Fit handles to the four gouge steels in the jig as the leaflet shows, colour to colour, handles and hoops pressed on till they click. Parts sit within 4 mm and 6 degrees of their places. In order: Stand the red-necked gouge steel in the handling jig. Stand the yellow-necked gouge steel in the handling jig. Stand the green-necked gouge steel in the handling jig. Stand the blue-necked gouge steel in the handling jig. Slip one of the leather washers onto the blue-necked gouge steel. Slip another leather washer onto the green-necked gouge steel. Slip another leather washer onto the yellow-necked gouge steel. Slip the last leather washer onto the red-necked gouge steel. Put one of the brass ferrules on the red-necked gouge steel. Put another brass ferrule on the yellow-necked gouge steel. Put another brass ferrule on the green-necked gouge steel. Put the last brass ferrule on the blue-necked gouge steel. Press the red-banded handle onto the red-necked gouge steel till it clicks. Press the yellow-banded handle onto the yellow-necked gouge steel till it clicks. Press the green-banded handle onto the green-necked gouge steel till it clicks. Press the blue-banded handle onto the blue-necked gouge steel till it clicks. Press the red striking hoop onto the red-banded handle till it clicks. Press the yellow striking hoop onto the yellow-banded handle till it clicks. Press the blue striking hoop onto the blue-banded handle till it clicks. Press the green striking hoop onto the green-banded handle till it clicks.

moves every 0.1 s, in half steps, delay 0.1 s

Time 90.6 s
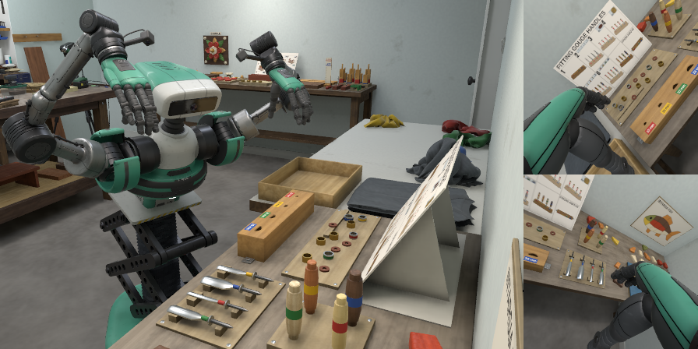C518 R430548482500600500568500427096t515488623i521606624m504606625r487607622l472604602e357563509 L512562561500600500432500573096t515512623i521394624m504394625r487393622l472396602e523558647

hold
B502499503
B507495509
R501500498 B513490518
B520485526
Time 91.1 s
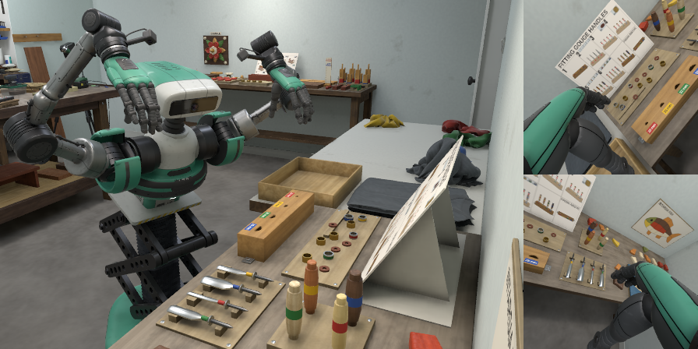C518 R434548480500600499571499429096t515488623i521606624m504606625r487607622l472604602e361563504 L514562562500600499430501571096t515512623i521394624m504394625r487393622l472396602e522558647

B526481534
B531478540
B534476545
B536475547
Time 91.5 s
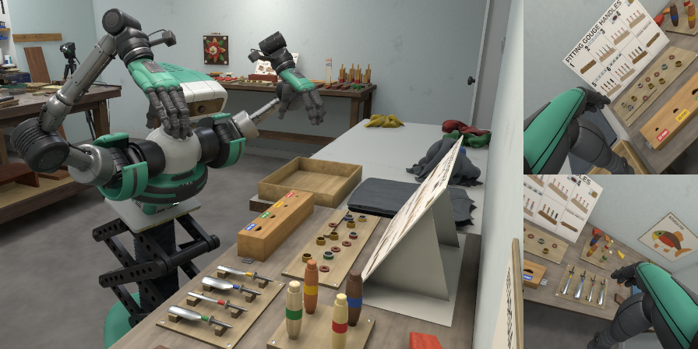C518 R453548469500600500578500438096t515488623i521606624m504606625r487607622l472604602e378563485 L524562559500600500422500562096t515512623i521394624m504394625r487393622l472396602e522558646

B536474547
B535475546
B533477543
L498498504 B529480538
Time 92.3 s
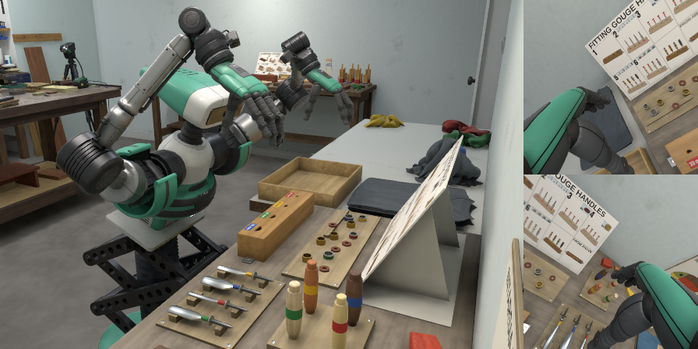C518 R491549456500600500589500455096t515488623i521606624m504606625r487607622l472604602e413563456 L541562558500600500411500545096t515512623i521394624m504394625r487393622l472396602e521558643

hold
hold
hold
hold
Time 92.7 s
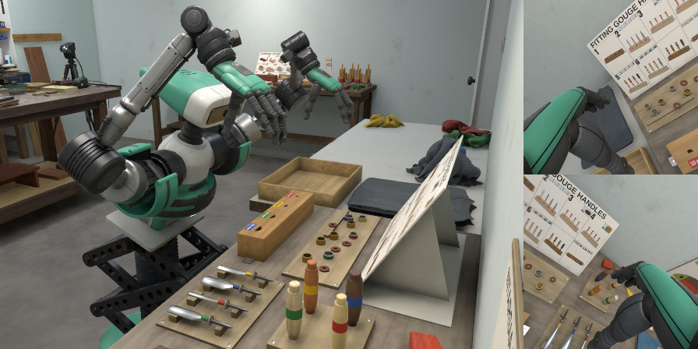C518 R491548456500600500589500455096t515488623i521606624m504606625r487607622l472604602e413563456 L541562559500600500411500545096t515512623i521394624m504394625r487393622l472396602e521558643

R498496499 L498496499
R494478504e512496497 L494478504e518508484
R491458507499500497500e519484497 L491458505499500497500e528506471
R493446506e520470500 L494448504e523498467
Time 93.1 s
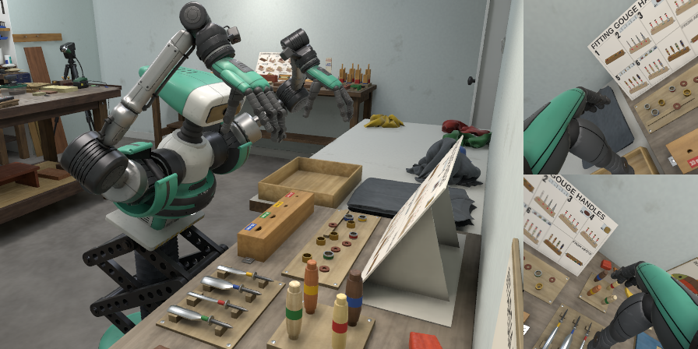C518 R490543457501600500589499455096t515488623i521606624m504606625r487607622l472604602e416561456 L540557559501600499411501545096t515512623i521394624m504394625r487393622l472396602e524558640

R495448502e518464504 L497448503e518492464
R503452499e515460506 L503452499e511488465
R506464496e508466506 L506466496e506488472
R508482497499500502500e506478502 L506484496501500503500e501490487
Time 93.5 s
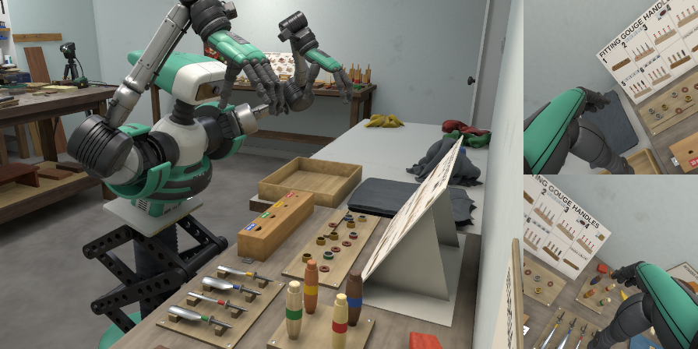C518 R490533457501600500589499455096t515488623i521606624m504606625r487607622l472604602e419553457 L540547559501600499411501545096t515512623i521394624m504394625r487393622l472396602e526556633

R508498497499500502500e505494498 L506498496e501494498
L503502497
hold
R498500499
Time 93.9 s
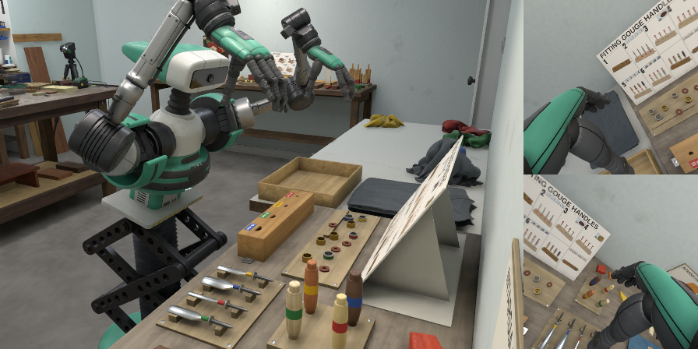C518 R491533456500600499589500455096t515488623i521606624m504606625r487607622l472604602e419552457 L541547559500600500411500545096t515512623i521394624m504394625r487393622l472396602e526555633

hold
hold
Ri499500500m500490500r500497501
Ri497500500m500466493r500476499l501488505
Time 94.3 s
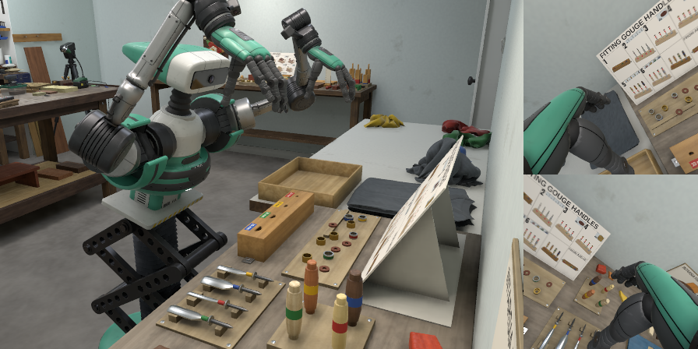C518 R491533456500600499589499455096t515488623i521606624m504604625r487606622l472604602e419552457 L541547559500600500411500545096t515512623i521394624m504394625r487393622l472396602e526555633

Ri495500500m501446471r501442481l505457504
Ri495500500m502452457r502441455l507438480
Rm501475463r503464451l505452456
Rl503480459
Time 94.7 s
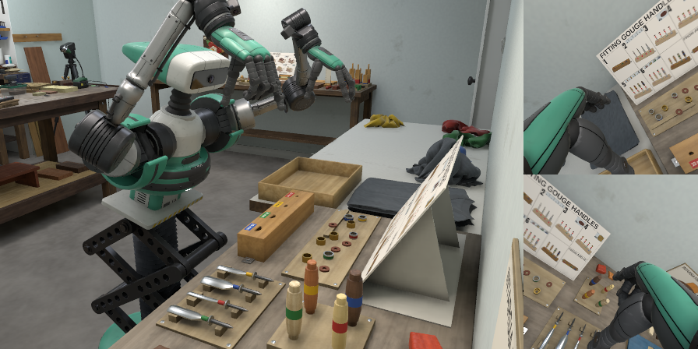C518 R491533456500600499589499455072t515488623i515605624m505545584r490540581l478540584e419552457 L541547559500600500411500545096t515512623i521394624m504394625r487393622l472396602e526555633

Rm501498493
Rm501500495r500500497l500501492
Rr500500498
Rr500500498
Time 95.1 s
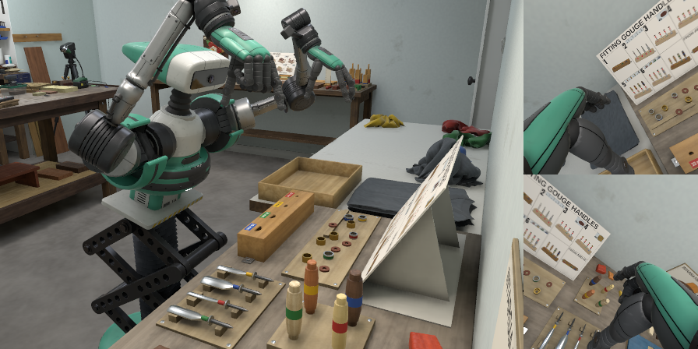C518 R491533456500600499589499455072t515488623i515605624m507544575r490539569l478539560e419552457 L541547559500600500411500545096t515512623i521394624m504394625r487393622l472396602e526555633

Rr500500498
hold
Rr500500499
R503500503503502499500r500501499
R508500508503502497500
R511498509507504494500r500501499e496498500
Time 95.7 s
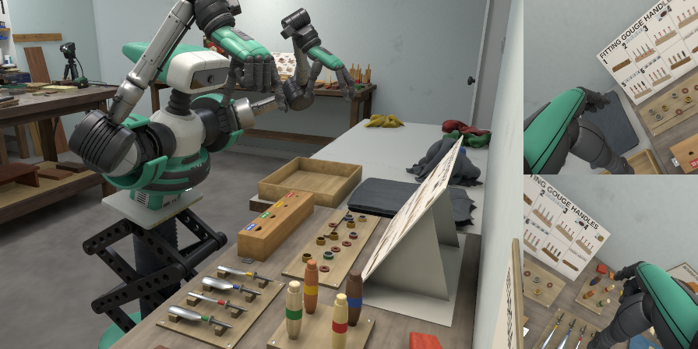C518 R492533457501600501589499454072t515488623i515605624m507544575r490540567l478539560e420553457 L541547559500600500411500545096t515512623i521394624m504394625r487393622l472396602e526555633

R514498513508506491500e491494500
R517498516511508490500e491496500
R520500520514510489500e494500499
R525498524517512486500e494498499
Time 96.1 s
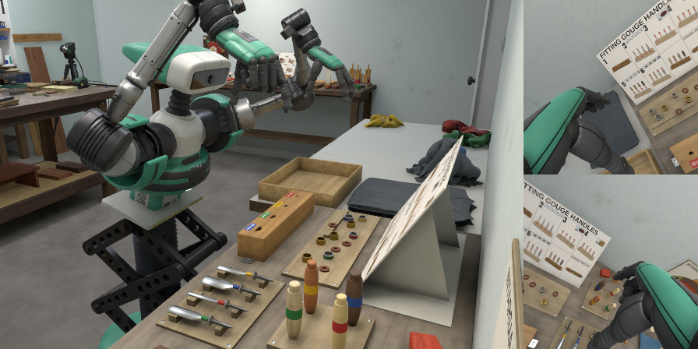C518 R496533460509599508586497449072t515488623i515605624m507544575r490540566l478539560e418552457 L541547559500600500411500545096t515512623i521394624m504394625r487393622l472396602e526555633

R527500527520512485500e489496500
R528500530524514484500e485496500
R530500532529514484500e487500499
R532500536534516482500e487498499
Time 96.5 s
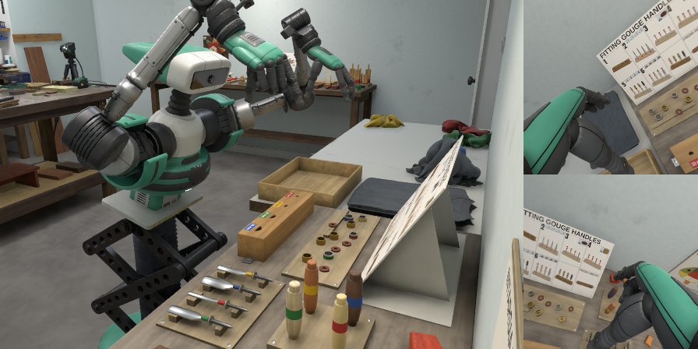C518 R502533467521595524580497440072t515488623i515605624m507544575r490540566l478539560e416551457 L541547559500600500411500545096t515512623i521394624m504394625r487393622l472396602e526555633

R533500539538518482500e483498499
R532500542543520482500e483498499
R532500542548520484500e483498499
R532500542554522486500e480496500
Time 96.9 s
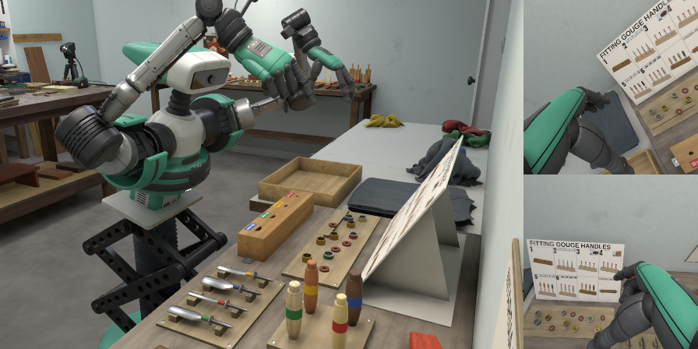C518 R510533477537580547571508430072t515488623i515605624m507544575r490540566l478539560e413550457 L541547559500600500411500545096t515512623i521394624m504394625r487393622l472396602e526555633

R529500543560524487500e478498499
R528500541568524490500e481502498
R527498538573526492500e478500499
R526498531579528495500e478502499
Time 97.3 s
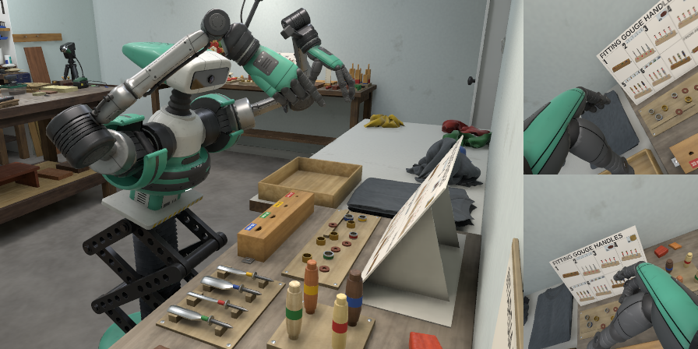C518 R517531487553547570560538429072t515488623i515605624m507544575r490540566l478539560e408550457 L541547559500600500411500545096t515512623i521394624m504394625r487393622l472396602e526555633

R524498526584528497500e477504499
R522498520591530502500e477504499
R519498512596530505500e477504499
R516502503601532509500e477506499
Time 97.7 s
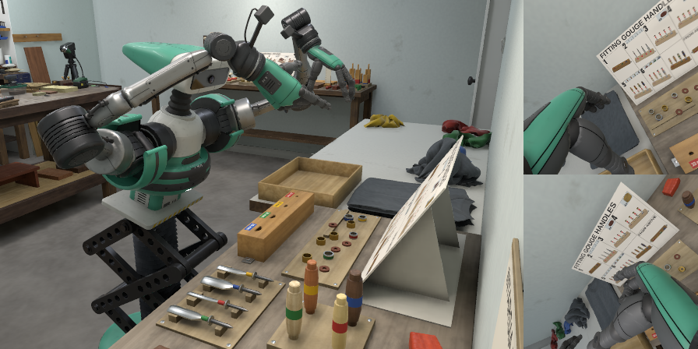C518 R523529491569499572546578457072t515488623i515605624m507544575r490540566l478539560e404551456 L541547559500600500411500545096t515512623i521394624m504394625r487393622l472396602e526555633

R517506492606532513500e478506499
R514510482611530516500e477510499
R512514472617530518500e474508500
R509520465621530518500e474510500
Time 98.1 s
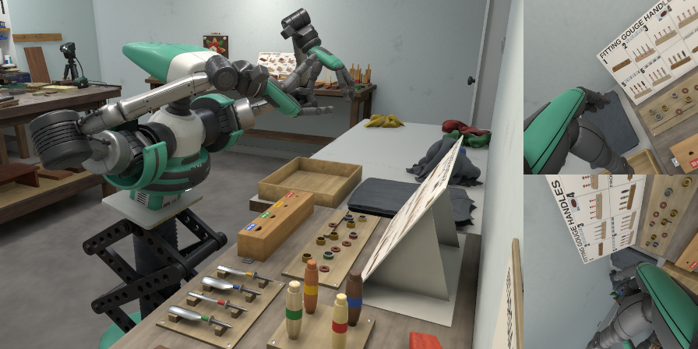C518 R527530487585461536533592521072t515488623i515605624m507544575r490540566l478539560e399552456 L541547559500600500411500545096t515512623i521394624m504394625r487393622l472396602e526555633

R513516460618530510500e481512498
R524500456595528491500e494508498
R533474455561528474500
R531456454537532464500
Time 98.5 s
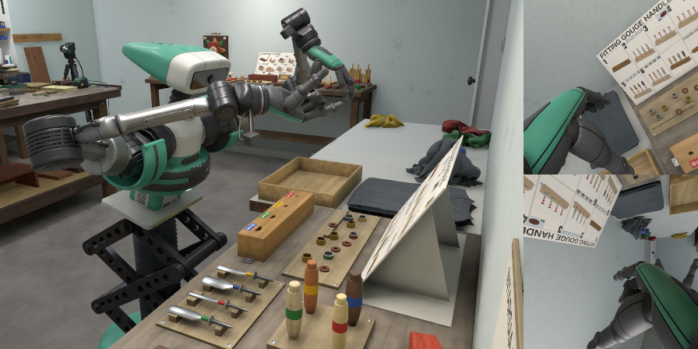C518 R532529475585449486546557568072t515488623i515605624m507544575r490540566l478539560e398553456 L541547559500600500411500545096t515512623i521394624m504394625r487393622l472396602e526555633

R515430461528534455500
R492398473528536451500e529496499
R473382477530536452500e529496499
R459392474533540460500e530496500
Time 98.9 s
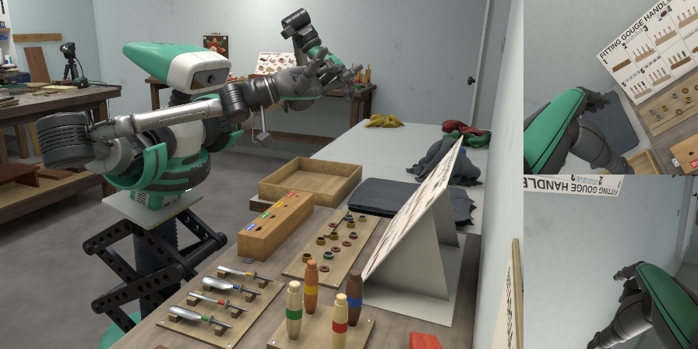C518 R531509467557433453575521562072t515488623i515605624m507544575r490540566l478539560e404552456 L541547559500600500411500545096t515512623i521394624m504394625r487393622l472396602e526555633

R452412470536542468500e528494501
R449442467537542479500e530496502
R449468467538542488500e530496502
R448492469540540498500e530498502
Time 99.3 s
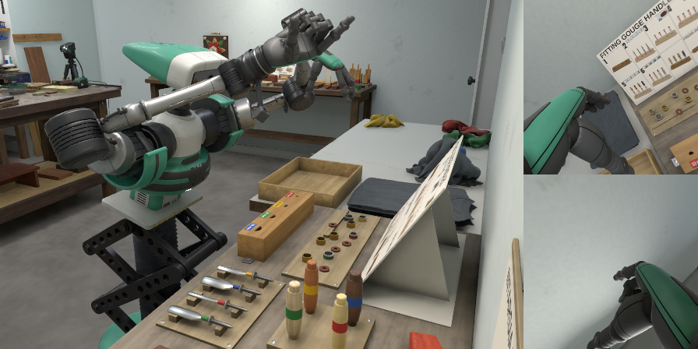C518 R519497458528443423592493538072t515488623i515605624m507544575r490540566l478539560e409551456 L541547559500600500411500545096t515512623i521394624m504394625r487393622l472396602e526555633

R448512469545538507500e527496503
R453530462562528507500
R459542454583516495500e508488506
R464546452596508479500e495484507
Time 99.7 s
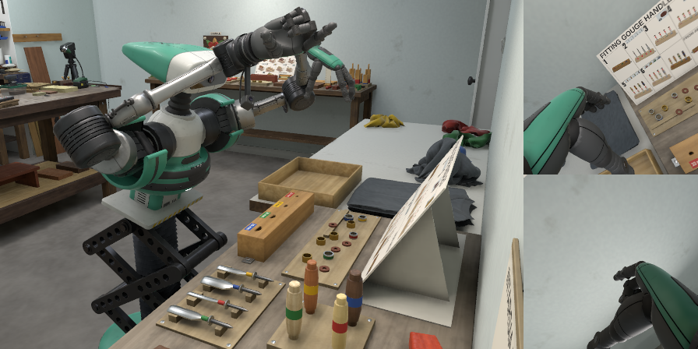C518 R509505449512485402598483514072t515488623i515605624m507544575r490540566l478539560e413550457 L541547559500600500411500545096t515512623i521394624m504394625r487393622l472396602e526555633

R467546460598508471500e488480508
R468546473593512471500e486482507
R472554484587516477500e489486506
R475562491579518484500e489488506
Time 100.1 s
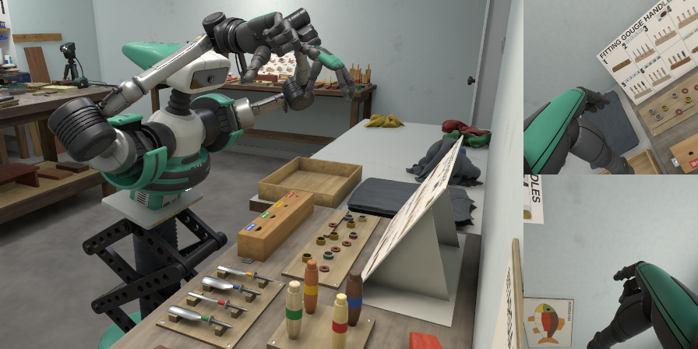C518 R502519442508550414592463487072t515488623i515605624m507544575r490540566l478539560e410546458 L541547559500600500411500545096t515512623i521394624m504394625r487393622l472396602e526555633

R476564496572520490500e489492504
R473560501566522494500e490494502
R473550508561522496500e490494502
R471542511555522498500e492494503
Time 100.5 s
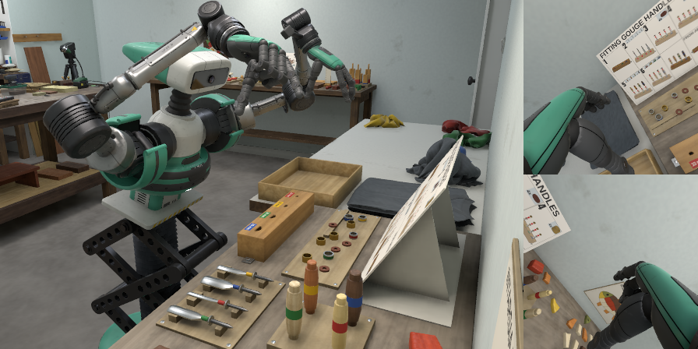C518 R497533444501585447586472457072t515488623i515605624m507544575r490540566l478539560e407545459 L541547559500600499411501545096t515512623i521394624m504394625r487393622l472396602e526555633

R474536515548520499500e492496503
R478528515542520499500e495496502
R478522515537518501500e495496502
R478518515532516501500e495496502
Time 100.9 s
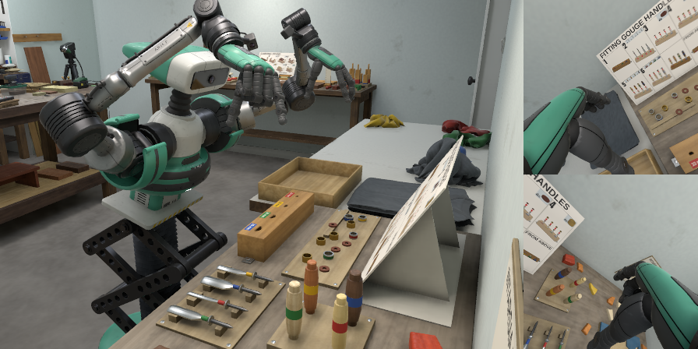C518 R491540448497597477578488438072t515488623i515605624m507544575r490540566l478539560e405544459 L541547559500600500411500545096t515512623i521394624m504394625r487393622l472396602e526555633

R482514512528514501500e496500500
R487508510523510501500e497498501
R490506509516508503500e499496502
R492504508511506500500e497498501
